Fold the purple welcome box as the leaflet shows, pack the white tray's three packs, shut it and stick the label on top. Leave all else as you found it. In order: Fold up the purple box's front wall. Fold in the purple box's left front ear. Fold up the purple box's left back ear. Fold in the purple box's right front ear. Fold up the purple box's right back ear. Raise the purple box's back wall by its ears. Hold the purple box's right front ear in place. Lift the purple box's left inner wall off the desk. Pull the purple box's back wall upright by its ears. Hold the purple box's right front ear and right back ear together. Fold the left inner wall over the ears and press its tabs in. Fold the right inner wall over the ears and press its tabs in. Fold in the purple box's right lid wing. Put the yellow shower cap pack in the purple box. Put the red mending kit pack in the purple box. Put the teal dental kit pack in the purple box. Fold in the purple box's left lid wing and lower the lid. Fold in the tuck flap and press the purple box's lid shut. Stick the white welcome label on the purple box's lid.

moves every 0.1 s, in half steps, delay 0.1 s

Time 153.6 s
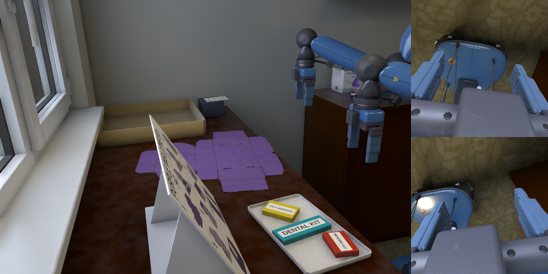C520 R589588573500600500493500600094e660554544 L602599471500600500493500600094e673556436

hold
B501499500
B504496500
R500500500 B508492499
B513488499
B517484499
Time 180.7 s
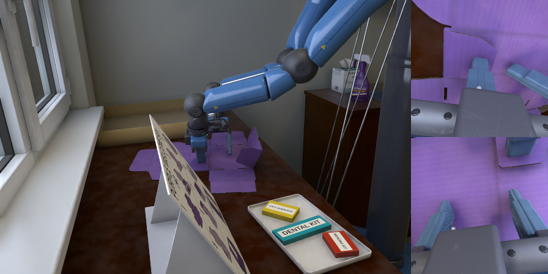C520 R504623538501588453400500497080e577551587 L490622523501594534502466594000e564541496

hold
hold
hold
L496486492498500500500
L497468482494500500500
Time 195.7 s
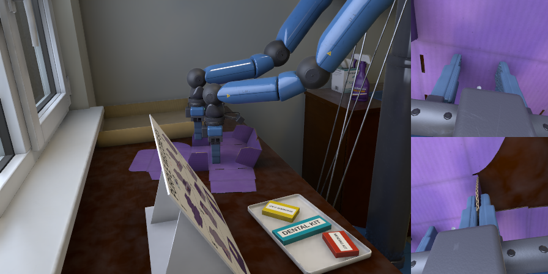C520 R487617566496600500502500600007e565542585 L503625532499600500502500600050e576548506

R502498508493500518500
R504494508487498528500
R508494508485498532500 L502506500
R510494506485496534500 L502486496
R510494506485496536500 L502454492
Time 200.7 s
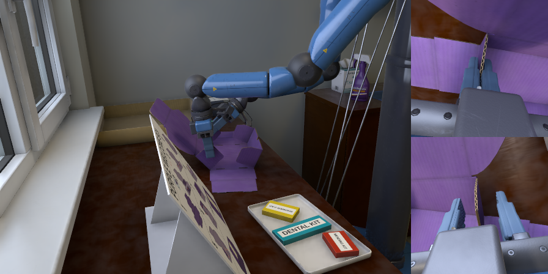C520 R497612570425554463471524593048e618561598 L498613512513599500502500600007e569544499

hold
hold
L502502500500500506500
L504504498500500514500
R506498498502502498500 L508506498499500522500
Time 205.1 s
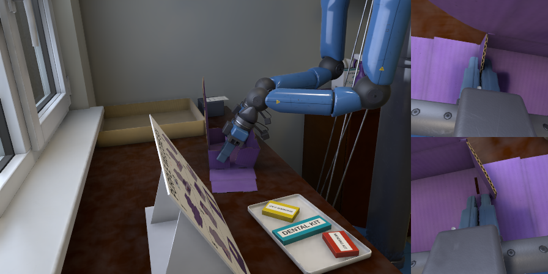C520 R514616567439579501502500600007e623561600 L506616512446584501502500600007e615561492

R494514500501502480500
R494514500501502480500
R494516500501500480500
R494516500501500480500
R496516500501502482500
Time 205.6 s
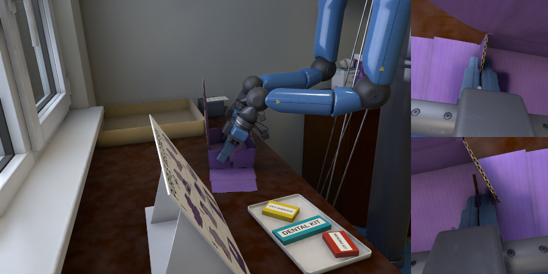C520 R513620567456590501501500600007e614561596 L506616512446584501502500600007e615561492

R498522500500502488500
R498528500
R500522502
hold
hold
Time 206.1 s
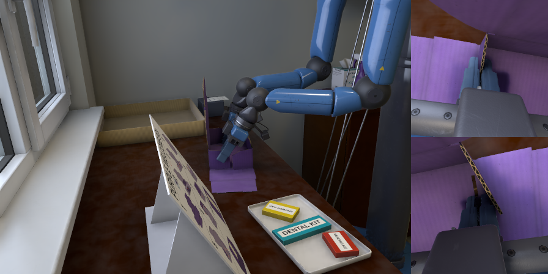C520 R512624567463593500502500600007e608560594 L506616512446584501502500600007e615561492

L500506500500500498510
hold
hold
hold
L498484500
L498458500
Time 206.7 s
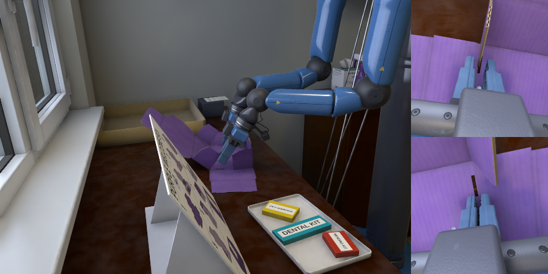C520 R512624567463593501502500600007e608561594 L506617512447585501502500600017e615561492

L502436486500500496500
L515424462500500488500
L528440435499500476500
L539474407499500462500
L534506393500500454500
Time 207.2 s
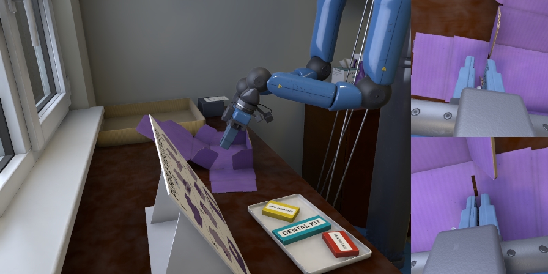C520 R512624567463593501502500600007e608561594 L510601503455589501502500600017e614561492

L512530388500500454500
L494546392497500456500
L485554395497500460500
L487560418499500470500
L491562454
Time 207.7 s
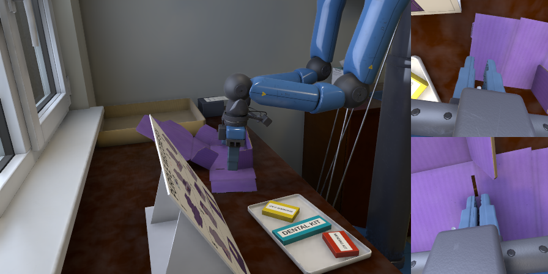C520 R512624567463593501502500600007e608561594 L513608477490600500502500600017e595557486

L497548484498500496500
L500522498
hold
L498502500
hold
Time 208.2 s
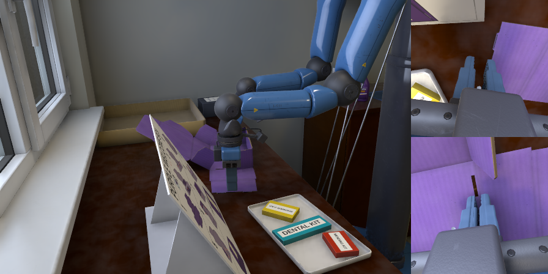C520 R512624567463593501502500600007e608561594 L512619468501600500502500600017e590555484

L496510500500500500484
L496526502
L496532502500498500500
L498528502
L498518508500500502500
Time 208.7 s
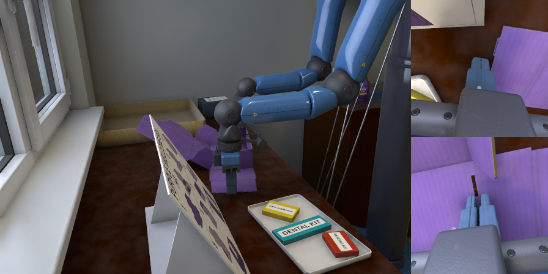C520 R512624567463593501502500600007e608561594 L512623468500600500501500600000e589555484

L500510514
L497502516
L497502516
L498502512
R502516500 L500500510
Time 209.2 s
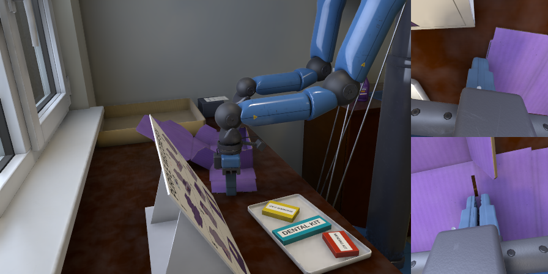C520 R512624567463593501502500600007e608561594 L512626471500600500502500600000e590555485

L500496510506500500500
L500490510516500499500
L500486512526500499500
L500480512534500499500
L499476516538502499500
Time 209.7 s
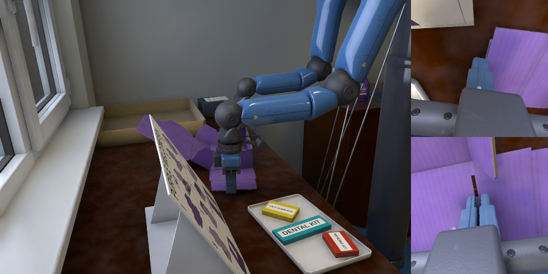C520 R512624567463593501502500600007e608561594 L512623471500600509501491600000e589555483

L499474522540502499500
L499472528540500499500
L499472534540500499500
L501472540538502497500
L501474540534502497500
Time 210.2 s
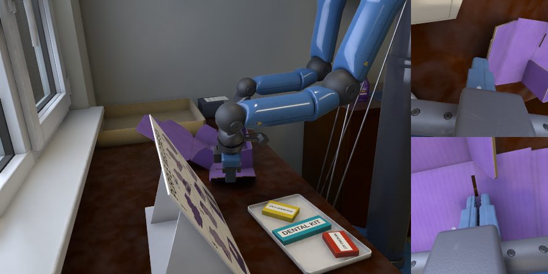C520 R512624567463593501502500600007e608561594 L512616474500592539501461592000e586553478

L499480534528500499500
L499496526522500501500
L499516520514500500500
L500538514
L498550512
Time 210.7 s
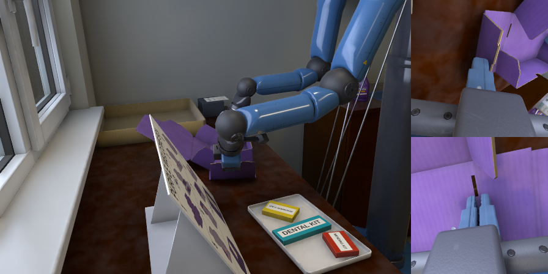C520 R512624567463593501502500600007e608561594 L512612484500578562502438578000e585552476

L498552512
L498540512
L498520510
L498498510
L500484510
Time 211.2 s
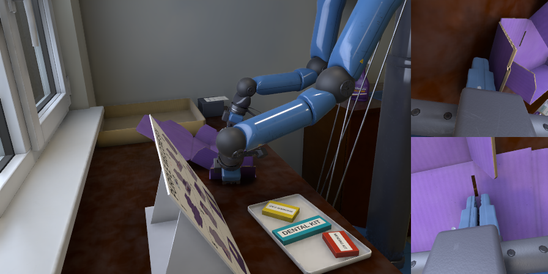C520 R512624567463593501502500600007e608561594 L512623487501578563501437578000e582551476

L500474512
L500468514
L499466520
L499466526
L499474524
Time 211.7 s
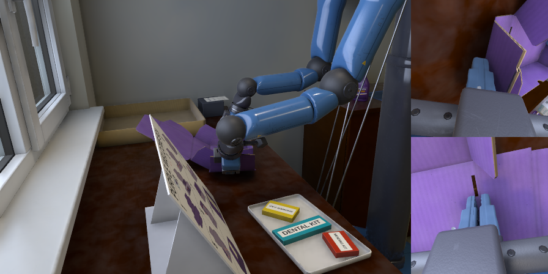C520 R512624567462593501502500600007e609561595 L512615490500578562501438578000e586553478

R500516500
L498500504
hold
hold
hold
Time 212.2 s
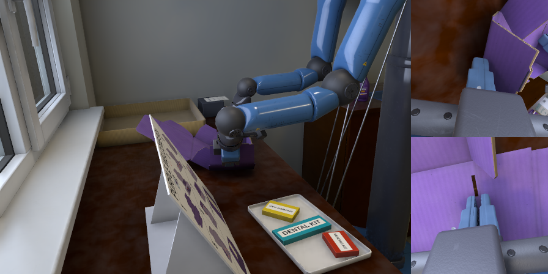C520 R512624567462593501502500600007e608561594 L512612493500578562502438578000e587554480

R500516500500500498540 L497508478500500498540
R500516500500500498540 L494510450500500498540
R500516500500500498540 L493504422498500500540
R500514502500498498540 L493494408494502500540
R502504508498496494537 L495470420484502499540
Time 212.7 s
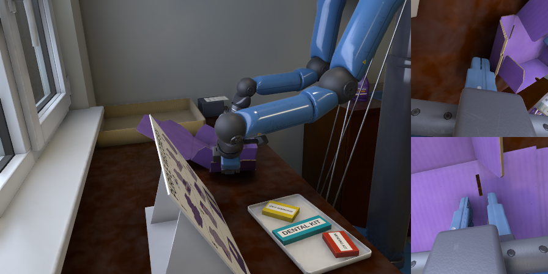C520 R512624566463593500502501600032e608561594 L512613480501579562501438579008e584551475

R502492514492494488500 L496440444472500501535
R493476516487488482500 L499418482462500501500
R486464514485486479500 L498414514460500499500
R474466509483486477500 L490438548462500497500
R464474505485486478500 L480468573466502493500
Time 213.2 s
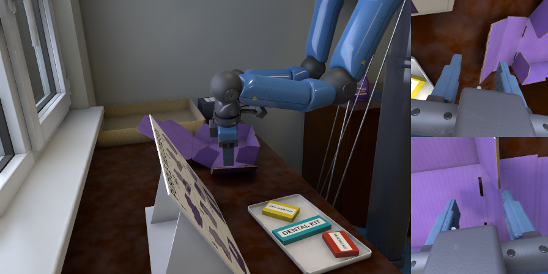C520 R511619569475596490494509599062e603560594 L510596471501592539502461592050e584552476

R456478505485486479500 L473490587470502491500
R454482505485486479500 L471498591474502491500
R454484505487486482500 L471502593476502491500
R456486505489488484500 L473500589476502493500
R464498501492494490500 L480498575480502495500
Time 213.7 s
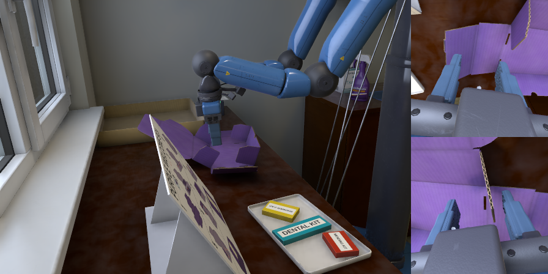C520 R498613570499596472483527595062e580553594 L503592497509599509502491600050e577550489

R474508497 L486500556486502496500
R488508496 L493500528492500498500
R496502498
hold
hold
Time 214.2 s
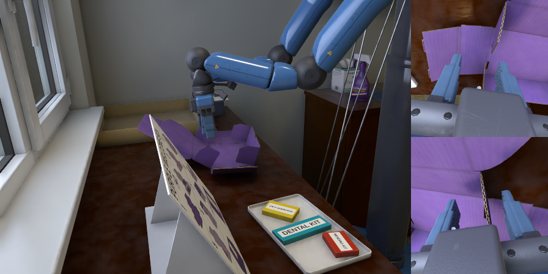C520 R493614570503595470483530594062e570547594 L500592507512599499502501600050e571546497

hold
hold
R502500504500498500460
R502500508500496500460
R502500512500496500460
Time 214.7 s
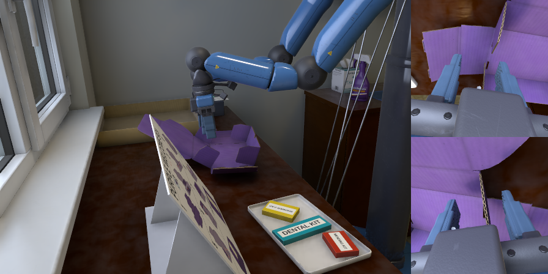C520 R493614570503595470482530594062e571548594 L500592507512599499502500600050e572546497

R502498512
hold
R500500502500500502460 L500502502
R500500500500500502468 L500508508
L497516518500498500500
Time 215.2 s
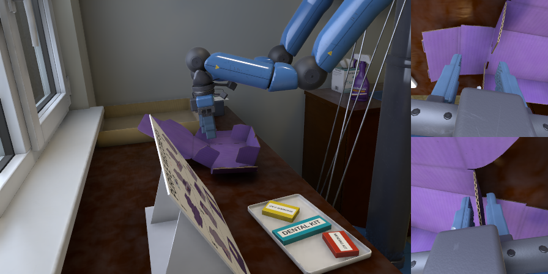C520 R493614572503595470480530593022e571548595 L500593507512599500502500600050e572546497

R504500500500500506500 L495528528
R506500500500500512500 L497536532500498500500
R510500500499500520500 L499542526500498500500
R512498498501500526500 L500546514500498500500
R514500498501500528500 L500550506
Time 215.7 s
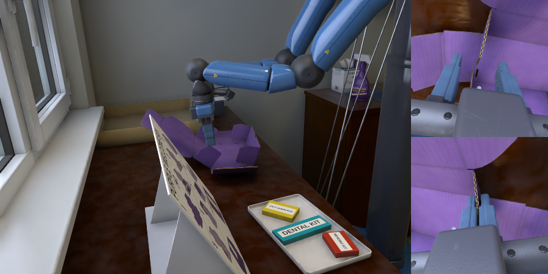C520 R495613572491595470477528593007e578551596 L499602514512599500500500600050e571545500

R512500498499498526500 L500550502
R510502498499498522500 L500540500
R508502500499500516500 L500530500
R504502500500500508500 L498516500
hold
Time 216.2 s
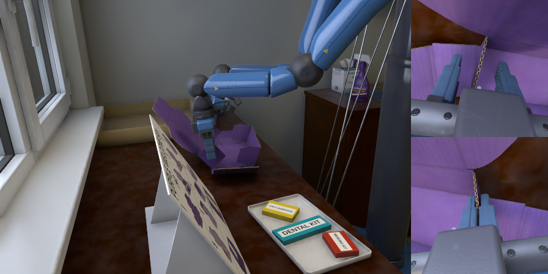C520 R497613572473591470472523593007e593558596 L499613514512599500500500600050e570544500

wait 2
L500500500500500500460
L500500500500500500460
L500500500500500500460
hold
L500500500500500500466
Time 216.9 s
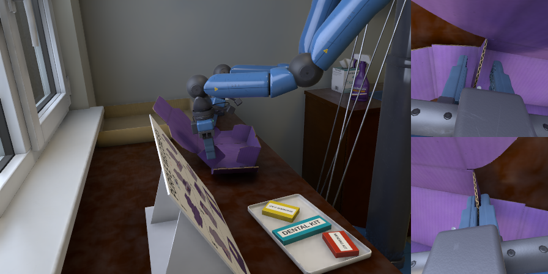C520 R497613572472591470471522593007e593558596 L499613514512599500500500600027e570544500

hold
hold
hold
hold
hold
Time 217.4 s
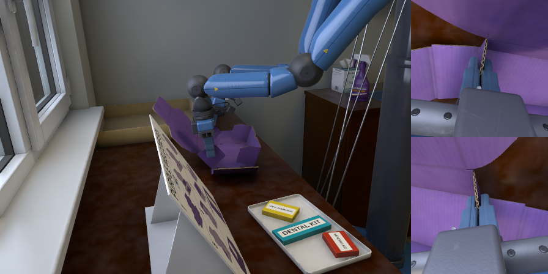C520 R497613572472591470471522593007e593558596 L499613514512599500500500600007e570544500

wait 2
R500502498506508500500
R500502494512514500500
R500500492516522501500
R500500490520526501500
R500502490522528501500
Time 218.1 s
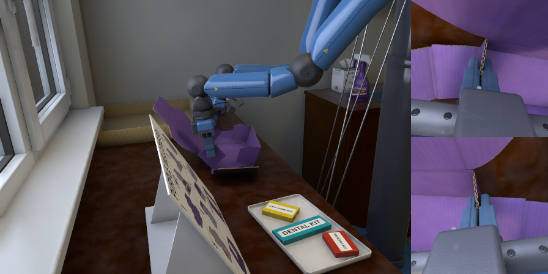C520 R498613571469593483484513598007e595558595 L499613514512599500500500600007e570544500

R500502490522528501500
R500502492518522501500
R500502494512516500500
R500502498506510500500
hold
